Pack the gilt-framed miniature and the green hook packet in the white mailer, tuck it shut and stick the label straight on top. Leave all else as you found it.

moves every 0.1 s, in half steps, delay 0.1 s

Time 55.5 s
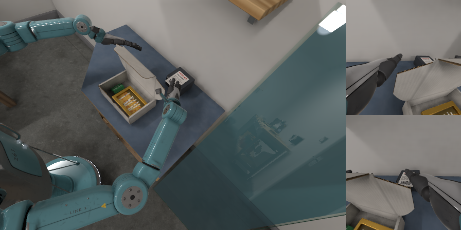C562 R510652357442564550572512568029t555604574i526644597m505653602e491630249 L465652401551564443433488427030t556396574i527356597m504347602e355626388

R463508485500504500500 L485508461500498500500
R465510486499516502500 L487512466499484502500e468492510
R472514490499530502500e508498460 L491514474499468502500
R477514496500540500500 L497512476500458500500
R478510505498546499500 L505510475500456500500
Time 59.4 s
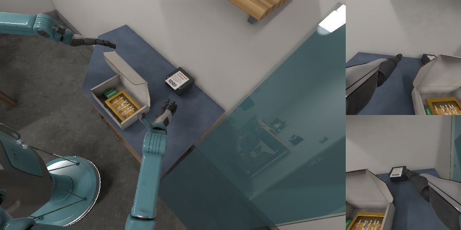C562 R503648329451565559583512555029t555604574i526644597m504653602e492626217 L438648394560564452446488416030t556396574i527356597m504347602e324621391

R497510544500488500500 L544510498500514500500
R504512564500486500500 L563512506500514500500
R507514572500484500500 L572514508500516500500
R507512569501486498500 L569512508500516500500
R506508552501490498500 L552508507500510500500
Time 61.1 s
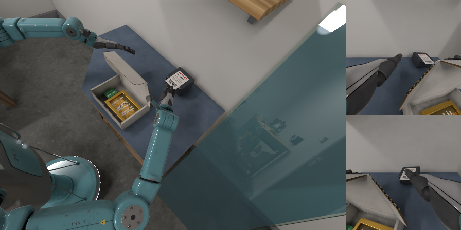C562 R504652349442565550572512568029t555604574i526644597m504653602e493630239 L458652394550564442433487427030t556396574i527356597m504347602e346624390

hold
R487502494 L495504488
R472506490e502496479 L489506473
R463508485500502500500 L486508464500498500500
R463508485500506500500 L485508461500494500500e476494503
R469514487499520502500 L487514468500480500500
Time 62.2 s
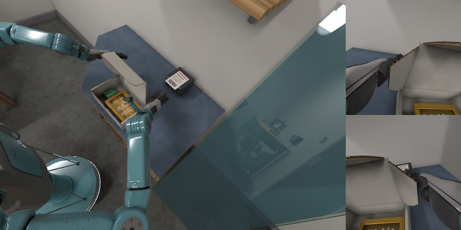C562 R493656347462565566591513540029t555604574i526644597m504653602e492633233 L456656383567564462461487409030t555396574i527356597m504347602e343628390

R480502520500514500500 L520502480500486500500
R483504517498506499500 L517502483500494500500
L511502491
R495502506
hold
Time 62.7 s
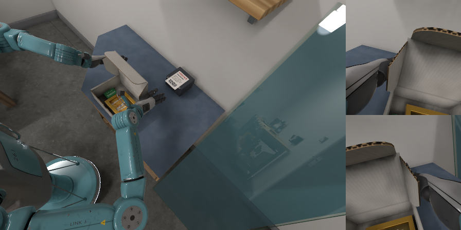C562 R489656350468564570594512531029t555604574i526644597m504653602e491635237 L459656380570564469469487406030t555396574i527356597m504347602e347630389

Rt501500500
hold
L501500498
R496494505500502500500t501500500 L505494497502498501500
R492488509500504500500 L509488492502496501500
R485488508t501499500 L509488486
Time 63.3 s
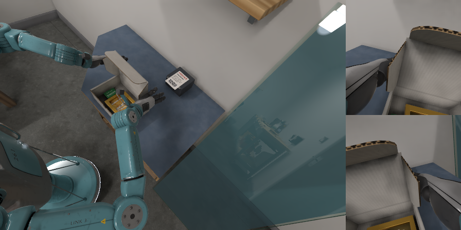C562 R489655351469564570594513530030t557603574i526644597m504653602e491635239 L460655379570564470470488405030t555396574i527356597m504347602e349629388

R481494504497502500500 L505494478499498502500
R473502495 L496500473e507494501
R470508485497500500500t499501500 L486506470499500504500t502501500
R467512480494498500500t501500500 L480510468500502506500t504502501
R467512480t500500501e501498493 L480512468500502506500
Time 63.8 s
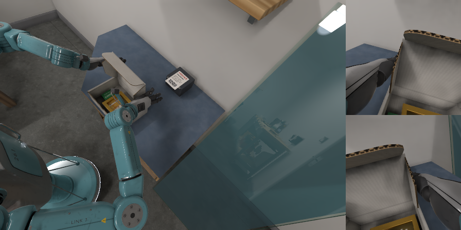C562 R484655348469564570595515528028t554605574i526644597m504653602e491636238 L457655374570564469472485405028t552395574i527356597m504347602e348629389

R470518480493496496500t504497501 L481518470505504507500t505503501
R471522481491496492500t501498501 L481524473508504509500
R476528479488494487500t504497501 L481528476512506513500t504503501
R480530480486492483500t501499502 L483528477517508514500
R487530481483490477500 L483530483524510518500t505503502
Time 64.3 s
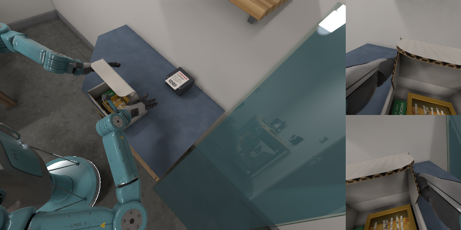C562 R479659342473570565595509530029t556604574i526644597m504653602e491636234 L451659370566570473471490405029t554396573i527356597m504347602e345630389

R493530481481488473500t500499502 L483530489529514522500t507503502
R496530481477482468500 L482530493532518524500
R498528480476476467500t502497501 L481528497533524526500t505503502e505478504
R501524483474470465500t506496501 L484526500535532527500t503503502
R503520484474464465500t505496501 L486522501536538528500
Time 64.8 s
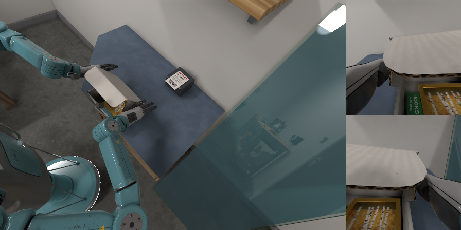C562 R481666335484585550589491544028t549605574i526644597m504653602e492633231 L444665372550585484456509410029t555396574i527356597m504347602e344627390

R501514490473456467500t507496501e510464498 L487518500532544530500
R497508495472450471500t510496501e509462505 L494512498528548529500
R489504504469446474500e508466515 L502508491527552530500t509504502
R481504510469446474500t516495501e507468529 L510506482525554529500t511504502
R475500518473450477500t515495501 L515502473522552527500t513505501
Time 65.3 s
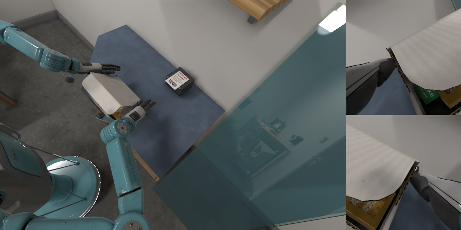C562 R484667331490596527562485577027t545606575i526644597m504653602e494625228 L440667374527596490424515437028t548394575i527356597m504347602e340619391

R466500521476456479500 L519504469521544525500t512505500
R489500509482476484500t509497499 L511502491516522519500t508503500
Lt504501499
Lt502500499
Rt495503500 Lt499499499
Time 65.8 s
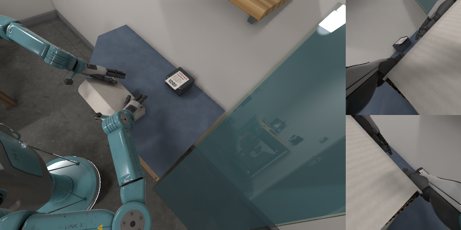C562 R480667333494599514544490589033t563600574i526644597m504653602e495622234 L442667370514599494411510455033t563400575i527356597m504347602e346616391

Rt493504500 Lt500500499
Rt496503500 Lt499499499
R500502500t496502500 Lt497498500
Lt495498500
Rt497501500 Lt496498500
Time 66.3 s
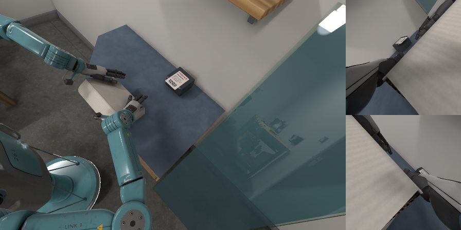C562 R480668333495599514544490589030t556604574i526644597m504653602e494622234 L442667370514599495411510455031t560398574i527356597m504347602e346616391

hold
Rt501500500 Lt495498500
Rt501500500 Lt497499500
R498492490498492499500 L500502497496506499500t501500500
R495476475497478497500 L502504491490514499500t501501500
R492462459494464495500 L503506487486520498500
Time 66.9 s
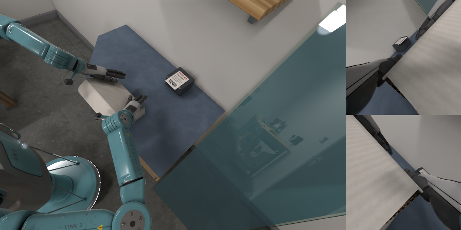C562 R480666331495599513540490591029t556604574i526644597m504653602e495620232 L442668370514599492410510457030t556396574i527356597m504347602e345616391

R489454451492456494500t501500500 L504508485481524497500t498500500
R487450447492452494500 L506510484479526498500t493498500e494498500
R487448447492450494500 L507510482479528498500t498499500
R484448447491450492500 L507510482480528496500
R477450449490454494500t498501500 L506510484481524497500t502501500
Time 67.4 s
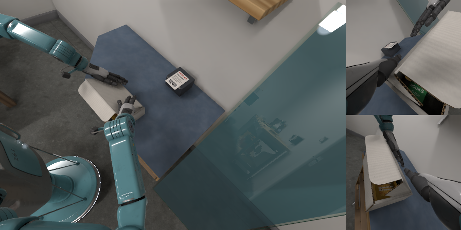C562 R476654318498600505500495600030t557603574i526644597m504653602e494612220 L444669365512595472403506478029t553395574i527356597m504347602e344616391

R456456460488462495500 L505508488486518498500t503501500
R427462475487474497500e502470523 L504506493493512499500
R404466487485484496500t501500500 Lt502501500
R394470492485490496500 Lt501501500
R407476495488494498500 L498504499500500500500
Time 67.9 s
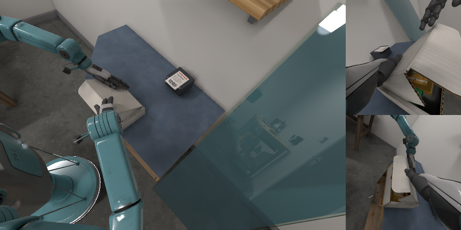C562 R459643310503600494474506596029t556604574i526644597m504653602e495605227 L445670363509592462401506489030t556396574i527356597m504347602e345619391

R434482497490496499500t499500500 Lt501500500
R462490499 Lt501500500
R484496500
hold
hold
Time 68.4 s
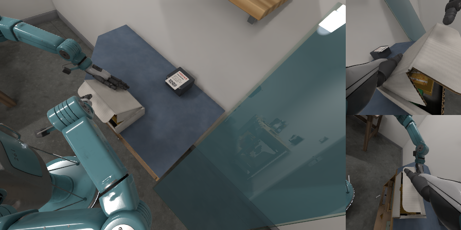C562 R447640309504599489471512595030t556604574i526644597m504653602e495602234 L445670362509592462401506489030t557396574i527356597m504347602e345619391

R485520496 L498502499499498502500t499500501
R471538491500498500500t501500500 L495502496
R471548494t501500500 L495500496
R482548500t499500500 L495502496500498503500t499500500
R498544509t499500500e500516506
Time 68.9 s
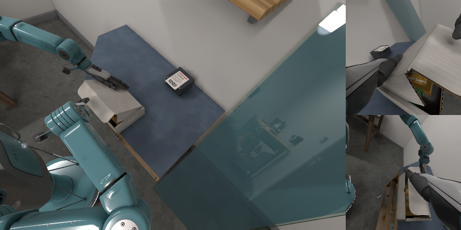C562 R442646308504599489470512595030t557604574i526644597m504653602e495604236 L444670362509592461401505488030t556396575i527356597m504347602e345619391

R511536518 L498504499500500500500t499500500i500502502
R520528522 L500502500501500498500
R522526524 L500504500503500497500t499499500i499502501
R520524520 L500508500508500494500i499501500
R514528514m497500501 L499512502512500489500
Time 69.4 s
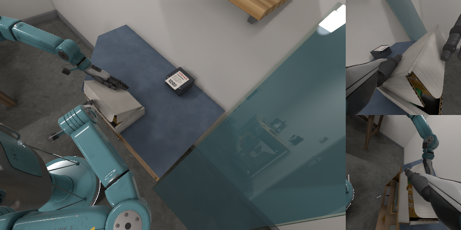C562 R445656313503599489470512595030t556604574i526644597m507654601e495609237 L444670362511592463401506488029t555396574i527357597m504347602e344618391

R505532504 L500520503520500483500t500499500i500501501
R497534495m495499501 L502526504524500478500t501500500i500500501
R492522485m495500500 L503528503524500478500t498499500i500501501
R489506475m495501498 L505524504521500478500t499500500i500501501
R489490467m495501498 L505522504518500481500t495499501i501500500
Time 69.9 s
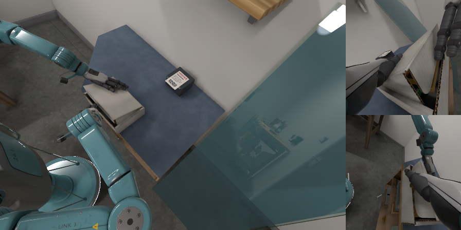C562 R445663312504599489470512595029t556604574i526644597m506652604e495613237 L445674363525594478403523490030t556396574i526357597m504347602e341622391

R491478464m496500500 L505520504517500483500t500500501
R501466464m501500499 L505520504520500483500t502501500
R510458469m503500500 L506522508522500480500t503501500
R515462479 L508520509521500481500t502501500
R513470485 L506518508516500485500
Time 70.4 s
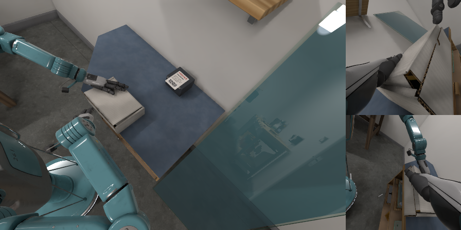C562 R445656303504599489470512595029t556604574i526644597m503653602e495610229 L447678364541591493409540496030t556396574i527356596m504347602e337633389

R509484492 L502512504511500491500
Li499500500
hold
hold
R497526503 L500506500
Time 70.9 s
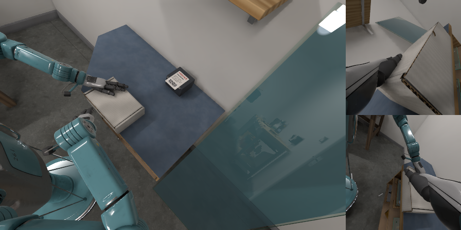C562 R447652301504599489470512595029t556604574i526644597m504653602e495608225 L448680366547588500412547499030t555396574i527356596m504347602e335638387

R495554506500498500500e502520507
R495572509
R497574510
R504562514 L502504501
R513546519 L503504503
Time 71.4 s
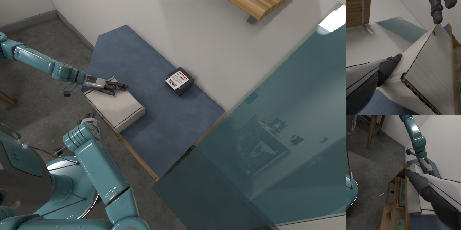C562 R446667303504599488469512594029t556604574i526644597m504653602e495616228 L448680366547588500412547499030t555396574i527356596m504347602e335639387

R522526524 L511504512
R526512528 L519504521
R531504531 L527504530e523486504
R530500533m498501499 L530504533e527482505
R530500533m497501499 L533504533
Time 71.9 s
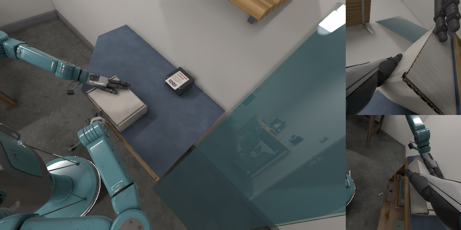C562 R452672310504599489469512594029t556604574i526644597m506653603e495618231 L452680370547588500412547499030t556396574i526356596m504347602e340636388

R529498530 L531504531
R525490523m497501498 L526502528t499500500
R517478514m497502498 L520500522
R512456495m497502498 L512492513
R516434475e502462467 L505484507t501500500
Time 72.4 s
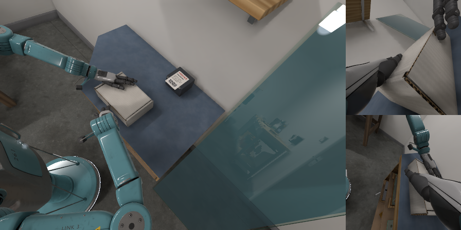C562 R458669316504599488469512594030t556604574i526644597m504654602e495615233 L458680376547588500412547499030t555396574i526356596m504347602e345632388

R531418458m499500500 L502474501t500500501
R543414452m501499501 L500470500t500499500
R539430460m502499501 L500476500
R529452472 L500482500
R514474486
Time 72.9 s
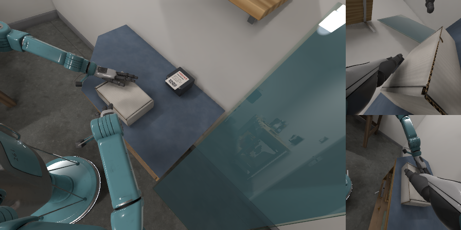C562 R466650306504599489470511595030t556604574i526644597m504653602e494607220 L459673377547588501412547499030t555396574i526356596m504347602e345628389

hold
hold
hold
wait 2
Rt510493504i500495505m500498502
Rt523468521i498486514m500487512
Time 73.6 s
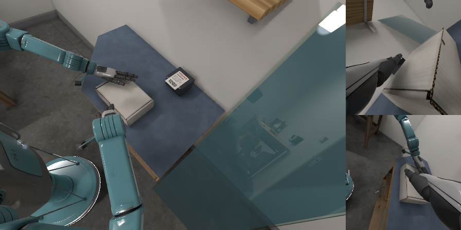C562 R467648305504599489470512595030t556604574i526643597m504653602e494607220 L459673377547588501412547499030t555396574i526356596m504347602e345628389

Rt515438538i496471522m500471519
Rt481414546i496470521m500465519
Rt442412532i497479512m500467512
Rt445439514i498487506m500482505
Rt469469500m500489502
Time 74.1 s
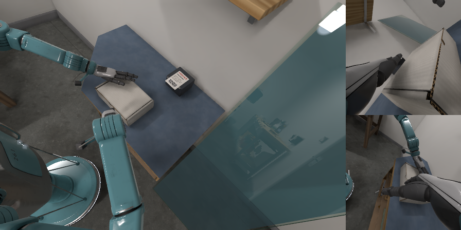C562 R467648305504599489470512594088t540508626i522610623m504613625e494607220 L459673377547588501412547499030t555396574i526356596m504347602e345628389

Rt491487497
R505500504500502500500t493501500i500498501m500495500 L499498502
R521502525510512498500t494510500i500493500m500491499 L492494504500504506500
R538502551519524496500t495515501i500490500m500488500 L484488507501506508500
R551502572528532495500i500490500m500488500 L477482509502508513500
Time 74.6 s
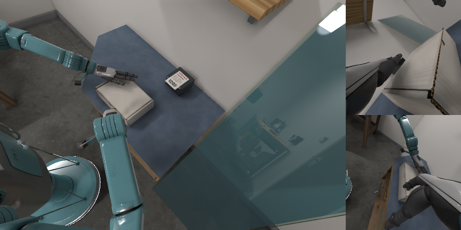C562 R470648308504600493475508597088t516496625i521598626m504601625e494608221 L458672377545589500411545501030t555396574i526356596m504347602e345623390

R561504586532538493500t499510500i500490500m500487501e503508524 L473480511503512515500
R566504590535542490500t500510500i500489500m500488500 L471478510501512517500
R564504588535542490500t500511500i500490500m500488500 L472480508500512516500e529368485
R553502574529534493500t500510500i500490500m500488500 L479484506500510513500e548358468
R542502559524526494500t500509500i500489500m500488500 L483482514502504510500e549376458
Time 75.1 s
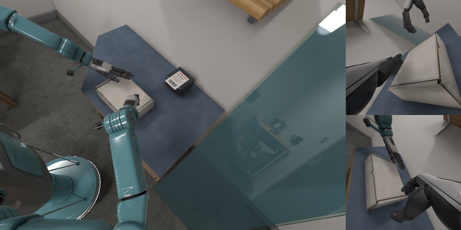C562 R485649329512598515506484598057t515511625i521583626m504584625e495611227 L451668379535594497407535511030t555396574i526356596m504347602e347601390

R537504552521524494500t500509500i500488500m500488500 L481486513502504510500e530422468
R535504551521524494500t500509500i500494500m500494500 L479490509501506511500e509462484
R534502550521522494500t500503500i500494500m500495500 L482490506499506510500e496478492
R534504550519522496500t500504500 L483490504499506510500e495488496
R535504551519524496500t500503499i500496499 L485490506501506511500e491490498
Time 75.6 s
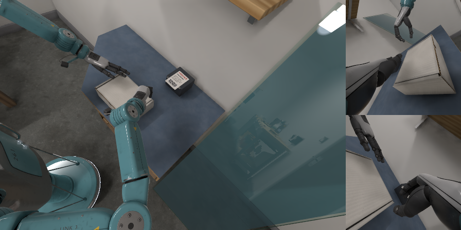C562 R497649345522592531528463589031t515523625i521569626m504569626e495617238 L445664382526596497405526517030t555396574i526356596m504347602e352582384

R543502560524528494500i500499500 L482486509502506513500e491490498
R553504576531536492500 L475482511502508513500e488484495
R558516583531538492500 L471480512501510514500e488484495
R552532575528536492500 L471480512501512517500e488486495
R540542558522528492500 L474480509503512515500e491486495
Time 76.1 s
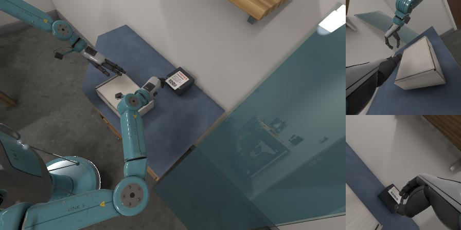C562 R510651364538582542549444567026t515527624i521567626m504568626e489629256 L439659384515599497404515524030t555396574i526356596m504347602e349579383

R530550541517518496500 L478484508502510513500e494488495
R524540528510510498500 L484488507502506510500e495490496
R520526522504504498500 L489494504499504507500e497500500
R514508514 L495494503500502503500e496502502
Le497500500
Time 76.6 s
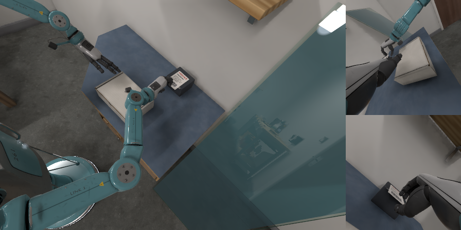C562 R518660373545577546554436554026t515527624i521567626m504568626e483635265 L434656386505600498405506531030t555396574i526356596m504347602e347577382

R502498501
R500500500
hold
hold
R508504509t500501501i500495500m500496500
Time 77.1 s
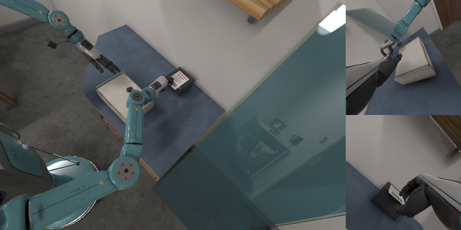C562 R518660374545577546554436554026t515527624i521567626m504568626e483635265 L434656386505600499405506531030t555396574i526356596m504347602e347577382

R517508517t500503501i500493500m500495500
R520510522i500493500m500494500
R522508521t500505500i500493500m500494500
R519504518t500506500i500493500m500494500
R514502514t500506500i500493500m500494500
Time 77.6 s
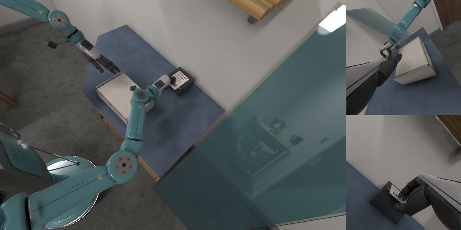C562 R523662378545577546554436554014t515530625i521559626m505560626e480635271 L434656386505600499405506531030t555396574i526356596m504347602e347577382

R509500508t500506499i500493499m500494499
Rt500502499i500497499m500494499
Rt500506498i500496498m500499499
Rt501512497i500493498m500498499
Rt502518495i499490497m500497498
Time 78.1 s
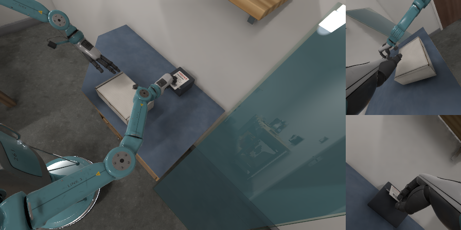C562 R524662380545577546554436554006t515533625i521553625m504555625e479634272 L434656386505600499405506531030t555396574i526356596m504347602e347577382

Rt502518494i499489496m500495498
R502504501
R505496504i499488495
R508486506t501514495
R511474512
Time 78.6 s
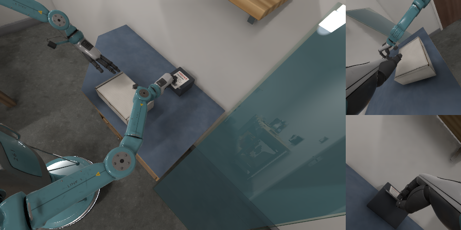C562 R524660380545576546554435554000t515539623i520552626m504553624e479633272 L434656386505600499405506531030t555396574i526356596m504347602e347577382

R512464513i500487495
R514452514
R515440516
R516434519
R514432517e492452522
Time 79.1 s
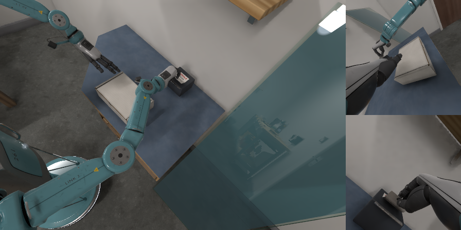C562 R528650383545577546554436554000t515541623i522550625m504553624e479627276 L434656386505600499405506531030t555396574i526356596m504347602e347577382

R499440510t501509497m500496498e499458510
R480450499
R446472480
R416486463500502500500
R394498452
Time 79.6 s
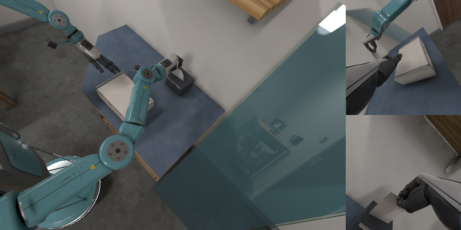C562 R524636384545577546554436554000t515540623i522549625m504553625e480620276 L434656386505600498405506531030t555396574i526356596m504347602e347577382

R386502448e521514463
R382504447e514510475
R382506447e505512488
R382506447499502502500e497516500
R386506448e491514511
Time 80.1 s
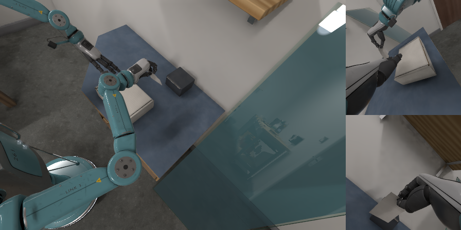C562 R491636369546576546554435554000t515540623i522549625m504553625e485625267 L434656386505600498405506531030t555396574i526356596m504347602e347577382

R397504455e487510518
R415504462498502499500e485508521
R441504474e486506520
R463502485e490504515
R482502493
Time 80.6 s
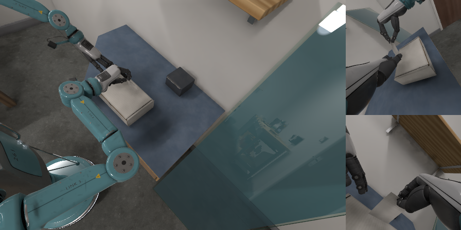C562 R470637359547576545555435553000t515540623i522549625m504553625e482627270 L434656386505600498405506531030t555396574i526356596m504347602e347577382

hold
Rt502509497i497489494m500495497
hold
R502500501502502501500
R506502508503508505500
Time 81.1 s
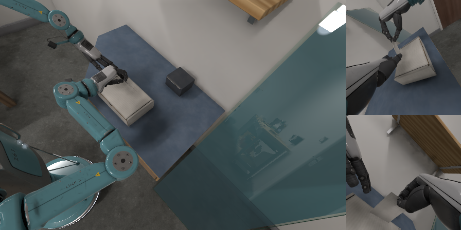C562 R468637359546576545555436553000t514540623i519550625m504552624e482627271 L434656386505600498405506531030t555396574i526356596m504347602e347577382

R511508515506514508500i501489496m501497498
R505516510505512507500
R496524499503506503500
R485526484
R477528475
